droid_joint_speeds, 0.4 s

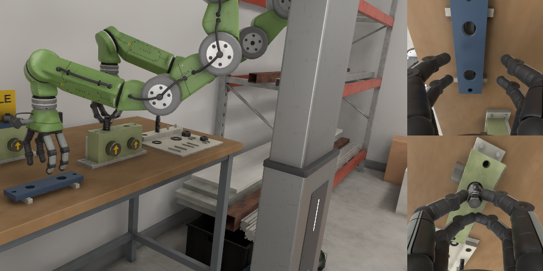R joints -37 36 9 63 127 138 139, 516 134 140, 0 0 -100, 91 42 0, 15, tips 18 -16 146, 18 15 146, -18 5 142, -18 -5 142. L joints 31 -8 46 65 133 130 -78, 436 414 68, 0 0 -100, 100 0 0, 70, tips 18 44 147, 18 -42 147, -18 -42 147, -18 43 147. Torso joints 834. Base. Camera -428 957 426, 54 -80 -25, -81 -58 9

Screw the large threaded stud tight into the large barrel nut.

[0.01, 0.01, 0.00, -0.01, 0.00, 0.00, -0.01, 0.86, -0.001, -0.071, 0.035, 0.000, 0.096, 0.058, 0.000, 0.072, 0.041, 0.000, -0.071, 0.041, 0.00, 0.00, 0.00, 0.00, 0.00, 0.00, 0.00, 0.44, 0.000, 0.000, 0.000, 0.000, 0.000, 0.000, 0.000, 0.000, 0.000, 0.000, 0.000, 0.000, 0.000, 0.000, 0.000, 0.000]
